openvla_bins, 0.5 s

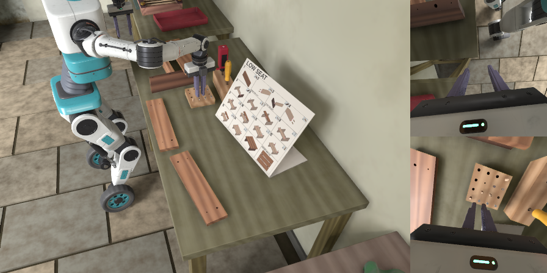R -24 -202 1522, 0 71 70, 90 -31 32, 16. L -457 -585 1856, 0 71 70, -93 26 -27, 56. Base. Camera 998, 0 -71 -70

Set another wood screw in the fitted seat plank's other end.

125 136 144 128 128 128 33 128 128 128 128 128 128 111 128 128 128
